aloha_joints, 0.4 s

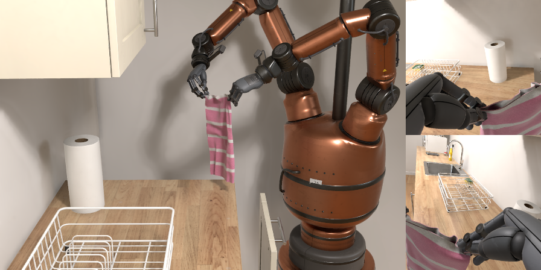R joints -1 6 -22 114 -128 -39 127, 463 -228 1240, 3 60 -80, 100 2 5, 0, tips 12 40 104, 20 40 105, 3 42 106, -11 38 102. L joints -4 24 32 116 87 -18 -62, 464 -103 1243, 3 -60 -80, -100 2 -5, 0, tips 12 -37 105, 18 -45 106, 3 -35 103, -11 -39 102. Torso joints 238. Camera 1668 1024 1694, -65 -68 -33, -72 69 -1
[-0.077, 0.423, 0.565, 2.028, 1.525, -0.310, -1.076, 0.00, 0.012, -0.037, 0.105, 0.018, -0.045, 0.106, 0.003, -0.035, 0.103, -0.011, -0.039, 0.102, -0.014, 0.102, -0.387, 1.988, -2.236, -0.677, 2.223, 0.00, 0.012, 0.040, 0.104, 0.020, 0.040, 0.105, 0.003, 0.042, 0.106, -0.011, 0.038, 0.102, 0.238]

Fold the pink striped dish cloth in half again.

[-0.082, 0.419, 0.565, 2.033, 1.546, -0.325, -1.073, 0.00, 0.015, -0.058, 0.095, 0.016, -0.028, 0.099, 0.004, -0.032, 0.102, -0.011, -0.039, 0.102, -0.019, 0.094, -0.389, 1.997, -2.247, -0.664, 2.246, 0.00, 0.015, 0.061, 0.095, 0.016, 0.029, 0.100, 0.004, 0.034, 0.102, -0.011, 0.038, 0.102, 0.238]
